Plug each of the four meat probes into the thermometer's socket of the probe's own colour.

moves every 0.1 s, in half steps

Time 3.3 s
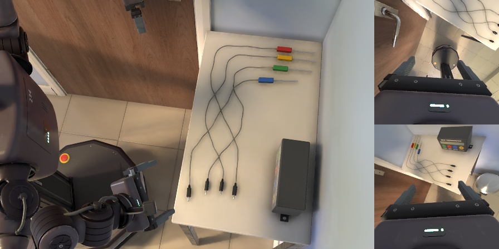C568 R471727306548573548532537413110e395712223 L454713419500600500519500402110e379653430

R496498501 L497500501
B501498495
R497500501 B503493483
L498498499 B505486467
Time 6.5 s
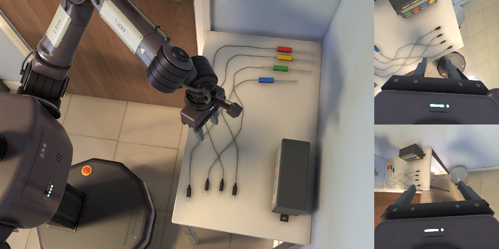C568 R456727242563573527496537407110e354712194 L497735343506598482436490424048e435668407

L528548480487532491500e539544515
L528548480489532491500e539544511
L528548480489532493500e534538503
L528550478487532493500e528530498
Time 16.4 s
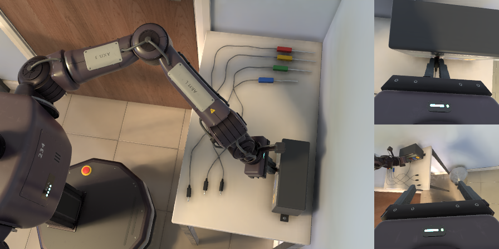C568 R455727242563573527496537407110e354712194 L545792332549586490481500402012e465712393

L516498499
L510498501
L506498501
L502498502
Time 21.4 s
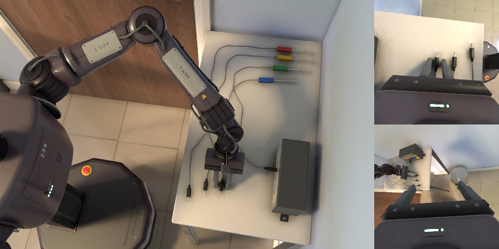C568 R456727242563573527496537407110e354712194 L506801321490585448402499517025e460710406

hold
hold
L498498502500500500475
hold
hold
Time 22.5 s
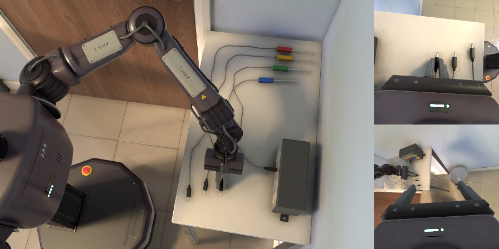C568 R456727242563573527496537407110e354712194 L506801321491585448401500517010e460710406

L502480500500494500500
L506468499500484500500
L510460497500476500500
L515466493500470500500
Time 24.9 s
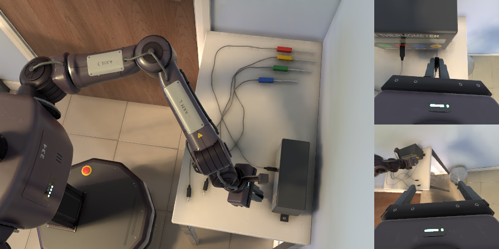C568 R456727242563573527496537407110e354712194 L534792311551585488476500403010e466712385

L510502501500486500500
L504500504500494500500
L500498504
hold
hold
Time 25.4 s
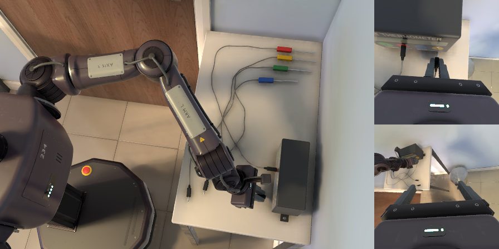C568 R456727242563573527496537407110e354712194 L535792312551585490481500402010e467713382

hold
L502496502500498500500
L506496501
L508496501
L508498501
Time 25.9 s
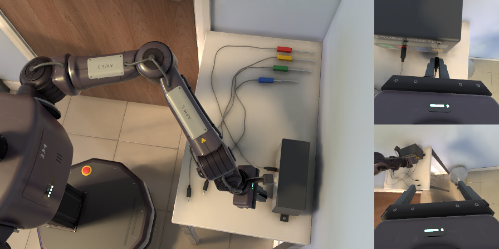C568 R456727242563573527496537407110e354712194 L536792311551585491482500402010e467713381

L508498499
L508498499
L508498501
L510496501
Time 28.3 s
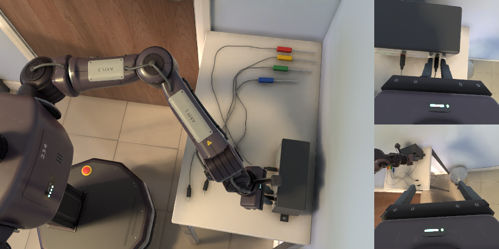C568 R456727242563573527496537407110e354712194 L541791310551586491482500402025e467713378

L476470506500512500500
L467462509500520500500
L461466509500528500500
L457476510500534500500
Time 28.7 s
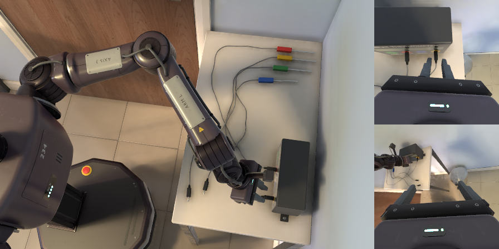C568 R456727242563573527496537407110e354712194 L536785311550585485470500404025e465709388

L457488512500536500500e488488551
L461498513500536500500e488492547
L459506514500536502500
L459506516500536502500
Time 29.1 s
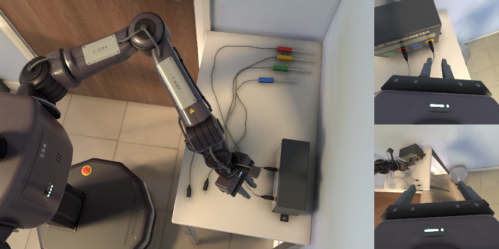C568 R456727242563573527496537407110e354712194 L525783314543586470442500418025e462707399

L459504516500536500500
L459504516500536500500
L459506516500536500500
L459504516500536500500
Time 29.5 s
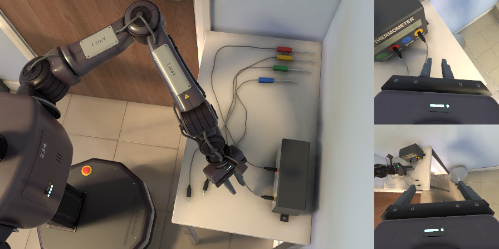C568 R456727242563573527496537407110e355712194 L518785317534586461424501435025e459708409

L459504516500536502500e484496529
L459504516500536502500
L457506516500536500500
L457504518500536500500
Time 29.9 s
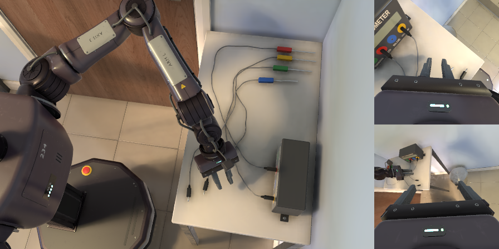C568 R456727242563573527496537407110e354712194 L507786320520586453408500462025e455708415

L457504518500536502500
L459506518500536500500
L461506515500536500500
L465506515500534500500e498494498
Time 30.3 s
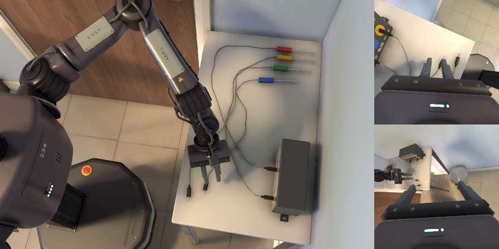C568 R456727242563573527496537407110e354712194 L498787323506586449401500489025e453709419

L475510510500534500500
L484510505500532500500
L490510505502524502500
L494506503502514500500
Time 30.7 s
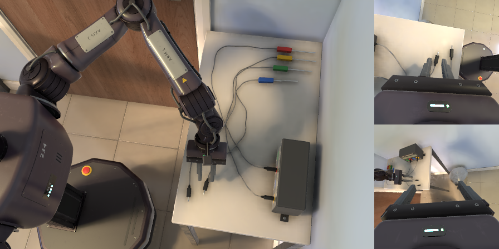C568 R456727242563573527496537407110e354712194 L495790325495586449401500511025e454707418

L498502500500506500500
L498500502
hold
hold
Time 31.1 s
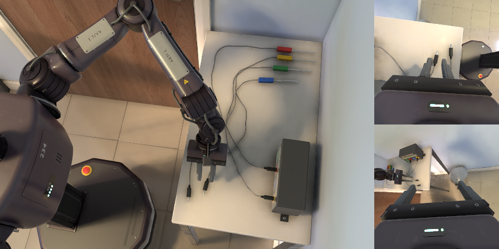C568 R456727242563573527496537407110e354712194 L494790325492586450401500515025e454707417

hold
L498506498500506500500
L498514496500512498500
L497524494500516498500
L497532494500518500500
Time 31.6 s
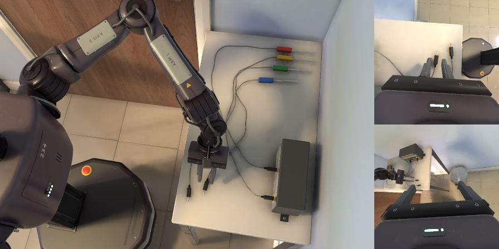C568 R456727242563573527496537407110e354712194 L494794324489586451403500523025e456708414

L497532494500512500500
L497528494
L496522496
L496512498
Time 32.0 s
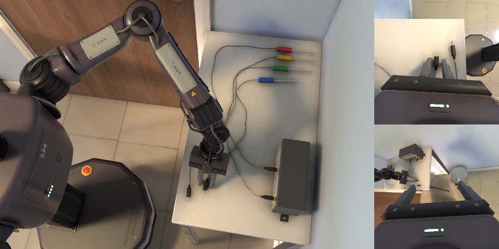C568 R456727242563573527496537407110e354712194 L494800322486586452404500528025e458711411

L498504500
hold
hold
L498500502500500500475
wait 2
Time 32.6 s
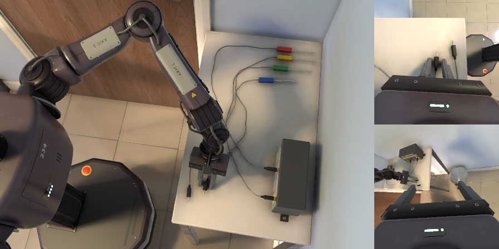C568 R456727242563573527496537407110e354712194 L494801322486586452404500528025e458711411

hold
hold
hold
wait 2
L500490502
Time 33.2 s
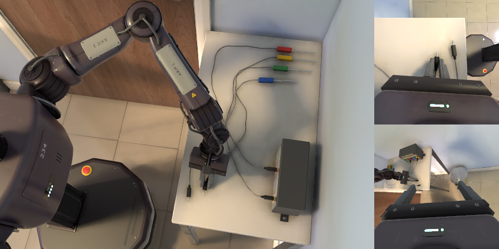C568 R456727242563573527496537407110e354712194 L494801322486586452404500528012e458711411

L502480502498494500500
L508468505498484500500e491484511
L515462509500478500500e489486515
L523466510500472500500e489494517
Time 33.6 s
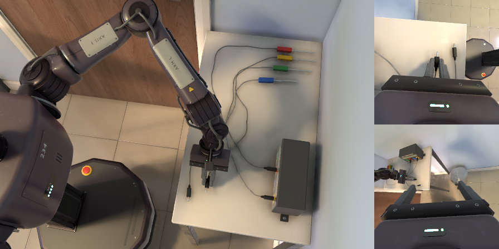C568 R456727242563573527496537407110e354712194 L496795323491586450402500518012e456709414

L531476513500466500500
L533486515500464500500
L534496517500466500500
L536498519500466500500
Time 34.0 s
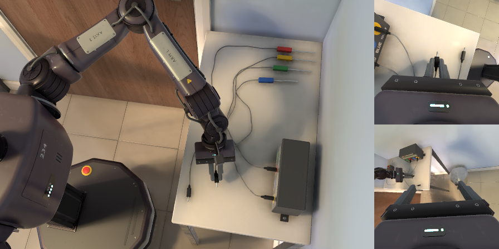C568 R456727242563573527496537407110e354712194 L504792326504586449400500492012e454710418

L538498519500464500500
L536498519500464498500
L534498519500464498500
L534498519500466500500
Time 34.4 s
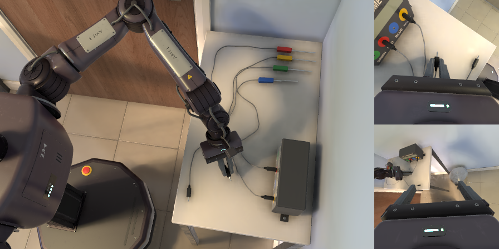C568 R456727242563573527496537407110e354712194 L512792330518586453407500464012e453712420

L536498519500466500500e502498498
L536498519500464500500e505498492
L534498519500464500500e505498492
L534498521500466500500e507502489
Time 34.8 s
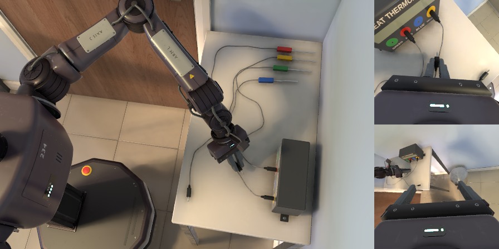C568 R456727242563573527496537407110e354712194 L520792334530586459420500440012e453711419

L536498521500466498500
L534498521500464498500
L534498521500464500500
L532498521500464500500
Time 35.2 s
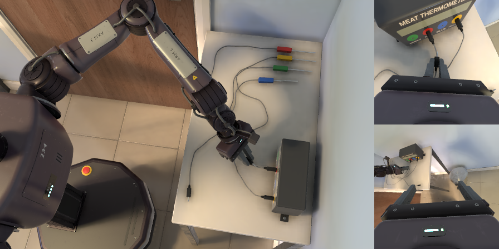C568 R456727242563573527496537407110e354712194 L529791339540586469439500421012e455712417

L532498521502466500500
L534498519500466500500
L532498517500464500500
L529502514500466500500e517498466
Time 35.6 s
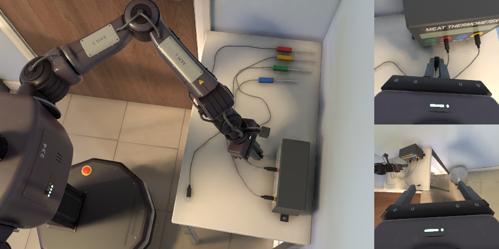C568 R456727242563573527496537407110e354712194 L536791343547586481463500407012e458713413

L527504508500470498500
L518502504502478498500
L510500501500486500500
L504498502500492500500
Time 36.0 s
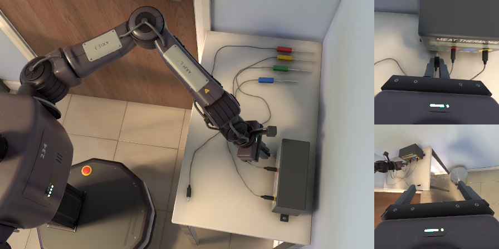C568 R456727242563573527496537407110e354712194 L541792344550586490480500402012e460713407

hold
hold
hold
L502500502
L506500501498500502500
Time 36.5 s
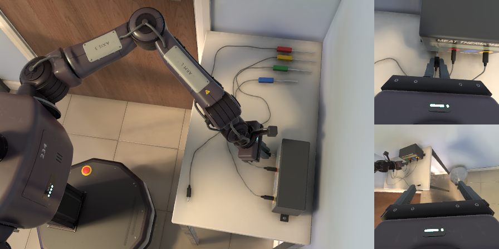C568 R456727242563573527496537407110e354712194 L541792344550586491481501402012e461713406

L508500499
L508498499
L508498499
L506498499
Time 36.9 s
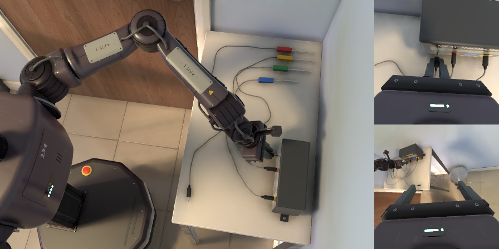C568 R456727242563573527496537407110e354712194 L544792344549587490481500402012e461713405

L508498499
L510500499
L512500499
L510500499
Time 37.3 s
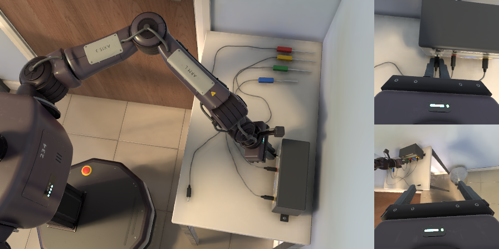C568 R456727242563573527496537407110e354712194 L545792343549587490481500402012e462714403

L512500499
L516500499
L518500498
L516500499
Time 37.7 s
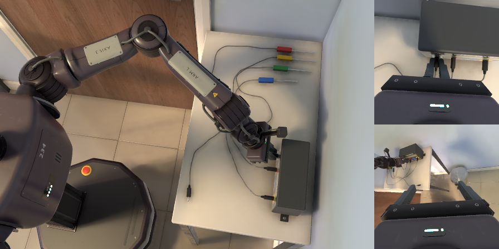C568 R456727242563573527496537407110e354711194 L547792343548587491481500402012e463714401

L520498498
L524498498
hold
L518498498
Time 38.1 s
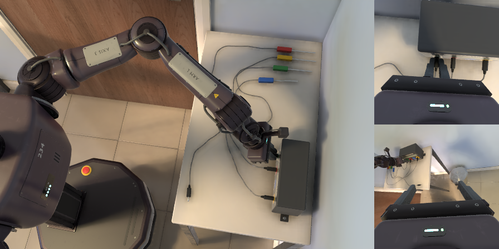C568 R455727242563573527496537407110e354711194 L547793343547588491481500402012e463714400

L514498501
L508498501
L504498502
L500498502
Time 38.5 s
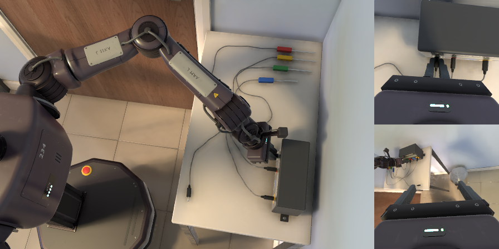C568 R456727242563573527496537407110e354711194 L547793343548587491481500402012e463714401

hold
hold
L498498502500500500500
hold
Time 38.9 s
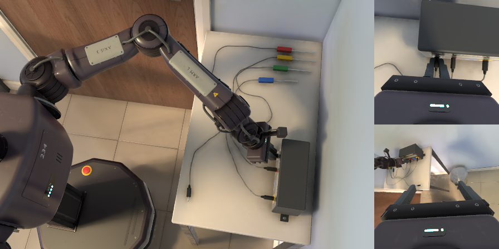C568 R456727242563573527496537407110e354712194 L547793343548587491481500402012e463714402

hold
hold
L498498502500500500513
L498498502500500498500
L500498502
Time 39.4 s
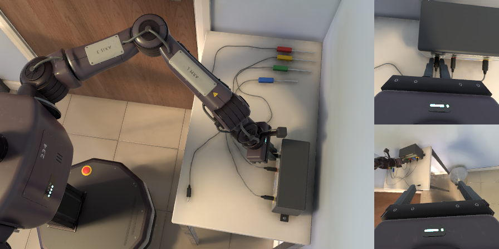C568 R456727242563573527496537407110e354712194 L547793343549587491481500402021e463714402

L500498502498498498500
hold
L494494503500500500500
L490486503500502500500
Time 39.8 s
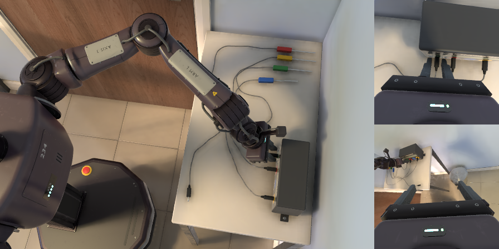C568 R456727242563573527496537407110e354712194 L546792343549586490482499402025e462714403

L482474504500508500500
L470462505500516500500
L458462502500526500500
L449470494500532500500
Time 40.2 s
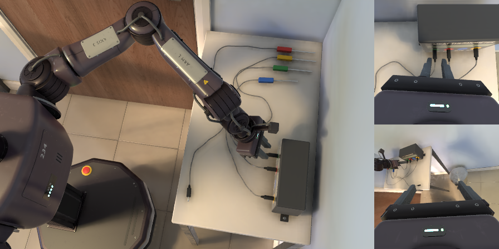C568 R456727242563573527496537407110e354712194 L540785343548586484470500405025e459711410

L447484487500534500500
L444496479500534500500e484494525
L440504477500534500500
L438504475500536500500
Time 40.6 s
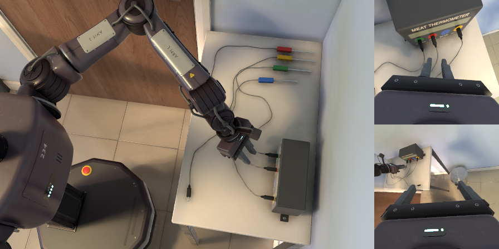C568 R456727242563573527496537407110e354711194 L526784338542586471443500418025e455710417

L438504475500536502500
L440504475500534502500
L440506477500534500500
L438506477500534500500
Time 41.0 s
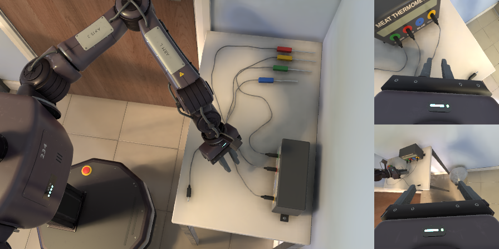C568 R456727242563573527496537407110e354711194 L515785333533587463425500434025e452711421

L438504477500534500500e495496506
L438504475498536500500
L438504477500536500500
L438504477500534502500
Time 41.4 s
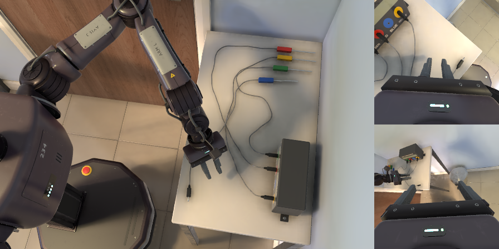C568 R456727242563573527496537407110e354712194 L499786327520587455409500459025e450711423

L438504477500534502500
L438504477500536500500
L440504479500536500500
L446506483500534500500e505494492
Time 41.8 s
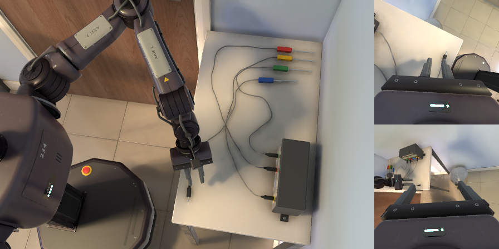C568 R456727242563573527496537407110e354712194 L486788322507587451401500486025e451711423

L459510487498534500500e507496487
L475510494498532500500e509500485
L488510499500524500500
L494508503500516500500
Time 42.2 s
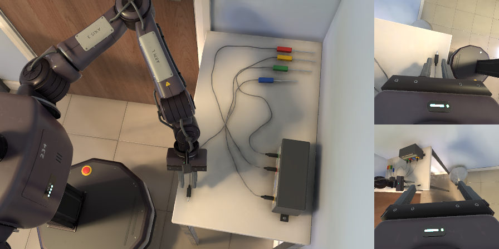C568 R456727242563573527496537407110e354711194 L481790320496587450400500507025e452711421

L496504502500508500500
L498500502500502500500
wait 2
L500498502500500500500
hold
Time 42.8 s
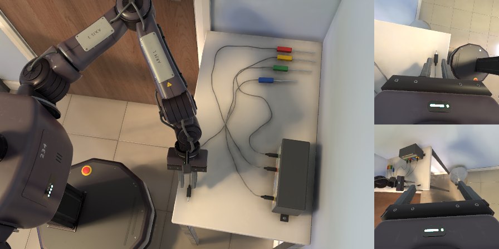C568 R456727242563573527496537407110e354712194 L481790320495587450400500509025e452711420

L498508498
L497520494
L497534490
L499544488500498500500
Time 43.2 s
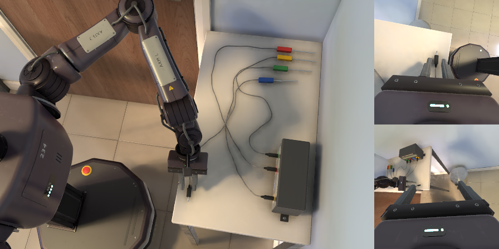C568 R456727242563573527496537407110e354711194 L481795319495587450400500510025e454713419

L497538490
L497522494
L498508498
hold
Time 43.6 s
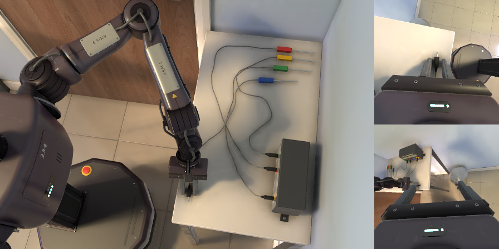C568 R456727242563573527496537407110e354712194 L481801317495587451400499509025e456716417

hold
L500500502500500498475
hold
hold
